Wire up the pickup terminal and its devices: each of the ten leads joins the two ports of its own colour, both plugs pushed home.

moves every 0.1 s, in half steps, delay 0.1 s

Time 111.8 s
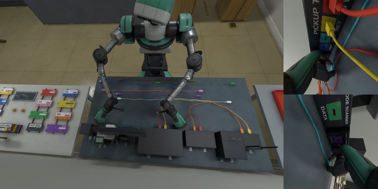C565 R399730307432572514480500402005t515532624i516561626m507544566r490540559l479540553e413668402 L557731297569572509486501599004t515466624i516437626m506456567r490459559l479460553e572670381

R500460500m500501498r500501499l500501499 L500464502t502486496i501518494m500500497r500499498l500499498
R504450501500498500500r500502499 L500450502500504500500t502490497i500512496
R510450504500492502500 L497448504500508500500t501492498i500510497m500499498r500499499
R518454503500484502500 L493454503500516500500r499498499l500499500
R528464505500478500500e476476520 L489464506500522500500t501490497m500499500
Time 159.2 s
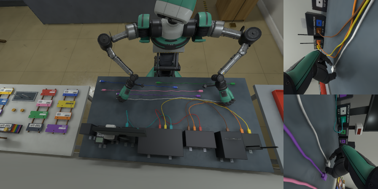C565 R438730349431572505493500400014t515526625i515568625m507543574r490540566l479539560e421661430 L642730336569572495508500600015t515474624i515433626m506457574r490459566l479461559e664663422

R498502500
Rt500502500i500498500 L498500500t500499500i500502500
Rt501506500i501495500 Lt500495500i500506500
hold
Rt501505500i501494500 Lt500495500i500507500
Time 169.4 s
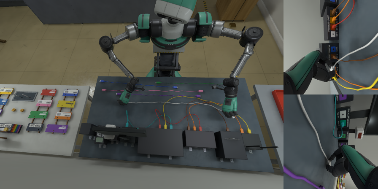C565 R439730341431572503495500400003t515533624i516559626m507545563r490542557l478541552e424662424 L628711305555572458561500579005t515467624i516441626m507455564r490457557l478458551e659656414

R500454498500498500500t501508498i502490497 L500500502500502500500
R505448497500494500500t500506498i501491497 L496498499500504500500
R507450493500488500500 L490500498500508500500
R512458486500480500500t501507498 L482500497500512500500
R518466479500472500500t501508498i501492498 L476500496500518500500
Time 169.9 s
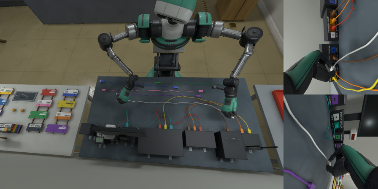C565 R440720340431572500499500400005t515532624i516559625m507545563r490543556l478541551e422659427 L627711304554572456563500577005t515467624i516441626m507455564r490457557l478458551e660657414

R522476475500466500500 L472498495500522500500
R525480474500462500500 L470498495500524500500
R523482471500462500500t501509498i501491497e493490515 L471498493500524500500
R523484471500462500500t501510497i502489496 L469498493500524500500
R523486471500462500500t501512497i502487496 L471496493500524502500
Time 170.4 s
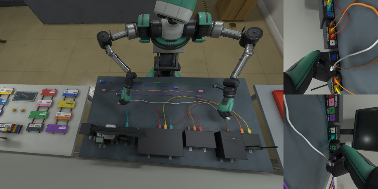C565 R446714333433572480528500404005t515532624i516559626m507545563r490543556l478541551e421657431 L620711303545572447576499564005t515467624i516441626m507455564r490457557l478458551e659656414

R525490474500460500500t502514496i503486495 L470498495500524502500
R523490471500460500500t502516495i503485494 L469498493500526500500
R521494471500462500500t502517494i503483493 L469500493500526500500
R521496471500462498500 L471498493500524500500
R523498471500460498500 L471498493500524500500
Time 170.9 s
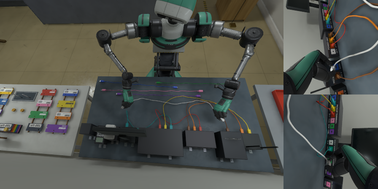C565 R452711324444572459559501419004t515533624i517558626m507545563r490543556l478541551e420657432 L611711301532572439589499546005t515467624i516441626m507455564r490457557l478458551e657655411

R523496471500460500500 L471496493500524500500
R521496471500462500500 L471498493500524500500
R521496471500462500500 L471498493500526500500
R521498471500460500500 L469498493500526502500
R521496469498460500500 L469498493500526502500
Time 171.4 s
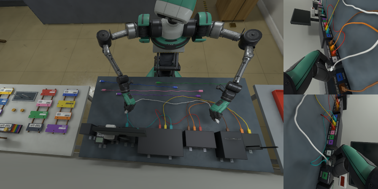C565 R458711316461572443583501444004t515533624i517558625m507545563r490543556l478541551e422655429 L603711299518572433597499526005t515467624i516441626m507455564r490457557l478458551e655656408

R519496469498462500500 L471500493498524500500
R521498469500462500500 L471498491498524500500
R523498471500462498500t503517495 L471498491500524500500
R523498473500464498500 L475498492500522500500
R518498477500468500500 L479500494500518500500e484506483
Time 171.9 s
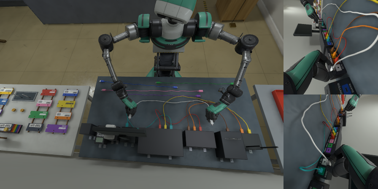C565 R464710307482572433597500475004t515533624i517558625m507545563r490543556l478541551e425659422 L595710296503572431600500504005t515467624i516441626m507455564r490457557l478458551e652662404

R513496484498476500500 L484500497500514500500
R510496491498484500500t503515496i502486495 L488498498500510500500
R505498497t503509497i501491497
Rt502508498i500493498
hold
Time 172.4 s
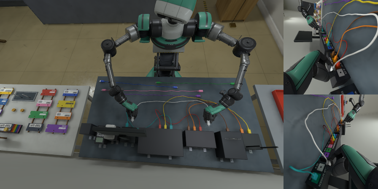C565 R468709303496572431600500493004t516532624i517558626m507545563r490543556l478541551e429663416 L590710295495572431600500493005t515467624i516441626m507455564r490457557l478458551e649663401

hold
Rm500500501
R498504500 L500502500
R498510498 L500510498
R499522494 L499522496
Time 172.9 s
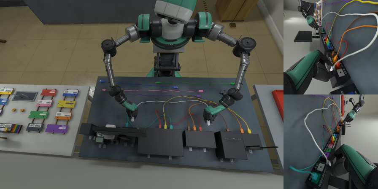C565 R468710303495572431600500493004t516532624i516559626m507545563r490543556l478541551e429663416 L591710295495572431600500493005t515467624i516441626m507455564r490457557l478458551e649663401

R500536490500502500500 L499536494502498500500
R500544488 L499542492
R500544488502502500500t500508498r500500501e513514484 L502544490502498498500
R500536488e513510484 L502536488
R500522486500502500500 L500524488
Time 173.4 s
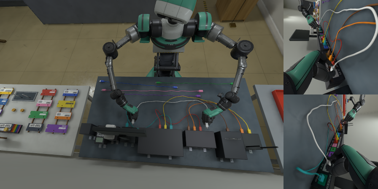C565 R467719301494572431600500492004t516532624i516559626m507545564r490543556l478541551e431667414 L591719293496573432600500494005t515467624i516441626m507455564r490457557l478458551e647667399

R498512489 L500510490
R501502492 L499502494
L498500498
L500498498
hold
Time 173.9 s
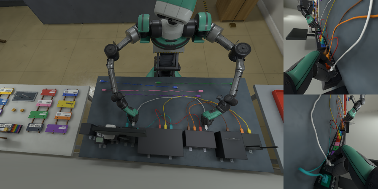C565 R468722298494572431600500491004t516532624i516559626m507545564r490543557l478541551e433669411 L590723291496573432600500494005t515467624i516441626m507455564r490457557l478458551e645669397

R498500500
hold
hold
hold
R500498502500494500500t499508498i501491497
R500498502500490500500
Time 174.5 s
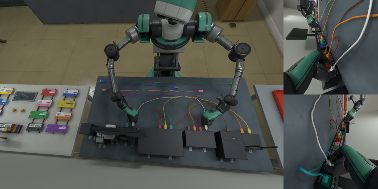C565 R467722298494572431600500491004t516532624i516559626m507545564r490543557l478541551e433669411 L590723291496573432600500494005t515467624i516441626m507455564r490457557l478458551e645669397

R500498500 L500498498
R501498496 L499498496
hold
hold
hold
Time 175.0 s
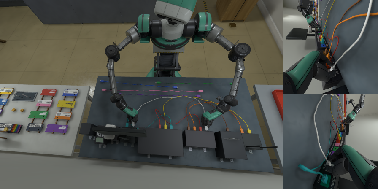C565 R467722298497572431600500496005t515532624i516559626m507545564r490543557l478541551e434670410 L590723290496573432600500494005t515467624i516441626m507455564r490457557l478458551e644670396

hold
hold
R500498502
hold
hold
R500498500
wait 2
R500498500500502500500 L500500500
R500500500500506500500
R500500498502506500500 L500500498
R501500496502504500500 L501500496
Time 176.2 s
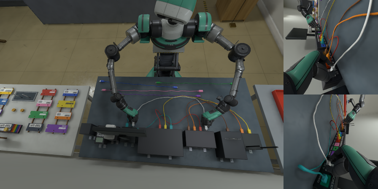C565 R467722298496572431600500494005t515532624i516559626m507545564r490543557l478541551e434670410 L590723290496573432600500494005t515467624i516441626m507455564r490457557l478458551e644670396

R501498492500502500500 L501500494
R499500492 L501500494
R499498494t501508498i501492498 L499498494
R499498494t502509497 L499498494
Rt502511497i502490497r500500499
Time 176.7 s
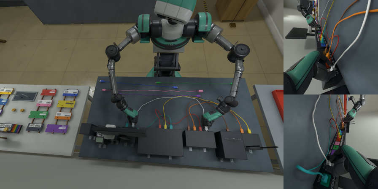C565 R467722296494573432600500492005t515532624i516558626m507545564r490543557l478541551e435670409 L590723289496573432600500494005t515467624i516441626m507455564r490457557l478458551e643670395

Rt501512496i502487495m500500499 Lt500489497i502511497r500500499
Rt500513496i502485495 Lt500487496i502513496
Rt500515495i502484494 Lt500486495i502514495m500500499
Rt501517494i503483493 Lt500484495i502516495
Lt500483494i503518494
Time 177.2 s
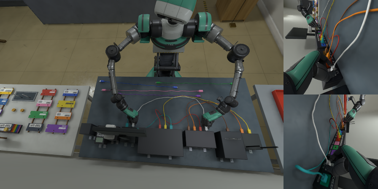C565 R467722296494573432600500492004t516533624i516558626m507545563r490543556l478541551e435670409 L590723289496573432600500494004t516467624i516441626m507455563r490457556l478458551e642670395

Rt502520493i504480492 L501500496t501479492i504522491
R499500494500500502500t503530487i506471485 L501502492500500498500t503469486i506531484e493492495
R498500489501500504500t503531486i505470484 L502502488501500494500i506532484
R498500486505500505500t503528488i503472486 L503498484505500493500t503468485i506532484
R497498483511500506500t503531486i505469484 L503498482509498493500
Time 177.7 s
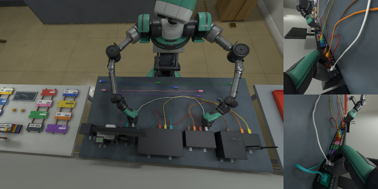C565 R467722296493573432600502492003t516534624i517558625m507545563r490543556l478541551e436670408 L590723288497574432600498494003t516466624i516442626m507455563r490457556l478458551e641669394

R497498481513500504500 L503498480513498496500
R495500483512502502500 L503500482512498498500
R496504487498502500500 L505504485498500500500
R496510489484502501500 L504510487484500499500
R496514489479500503500 L504512488478498500500
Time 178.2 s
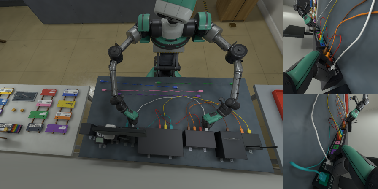C565 R467721295492578438600504492003t517534624i516558625m507545563r490543556l478541551e440668404 L590722287499578438600496494002t516465624i516441626m507455563r490457556l478458551e637667391

R494512487484500501500 L504510487482498501500
R494508485494500501500 L505506485494498501500
R494502485504502501500 L505504485504498499500
L505500485506498499500
L505502485
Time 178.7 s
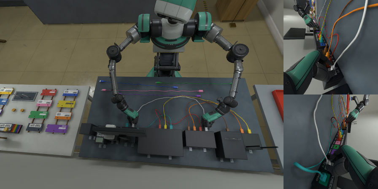C565 R467722295492572431600504492002t517534624i516558625m507545563r490543556l478541551e437670407 L590723287499573431600496494002t516465624i516441626m507455563r490457556l478458551e640669393

hold
hold
R495500483508502499500e519490481 L505502483508498499500
R495498481516502499500 L505500481516498499500
R495498481514502500500 L505500481514498498500
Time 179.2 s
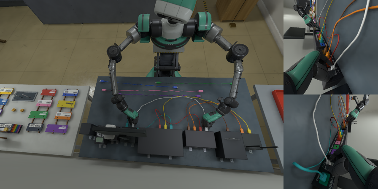C565 R467722295492574434600504492003t517534624i516558625m507545563r490543556l478541551e438669406 L590722287499575434600496494002t516465624i516441626m507455563r490457556l478458551e639669392

R495504483502502500500 L505504483502498498500
R494510485490500500500t501530487 L505508485488498500500
R494512487482500501500 L506512487480498501500
R494514487481502503500 L507514485482498501500
R494512485486502502500 L505512485488498500500
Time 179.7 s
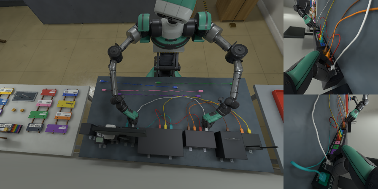C565 R467721294492575434600504493003t517534624i516558625m507545563r490543556l478541551e439669405 L590722287499575434600496494002t516465624i516441626m507455563r490457556l478458551e639669392

R492508485496502501500 L505506483496498499500
R494502485504502501500t503530486 L505502483504498499500
Lt503470486i506534482
R496502487502500500500
hold
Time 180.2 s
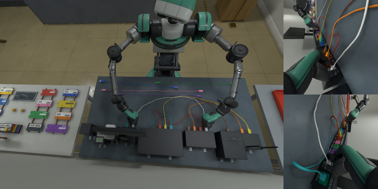C565 R467722294491572431600505492003t517534624i516558625m507545563r490543556l478541551e438669406 L590723287499574432600495494002t516465624i516441626m507455563r490457556l478458551e640669393

hold
R496504489500502500500 L505500481508498499500e478490484
L506498479516498499500
L505498481
L507502485502498500500
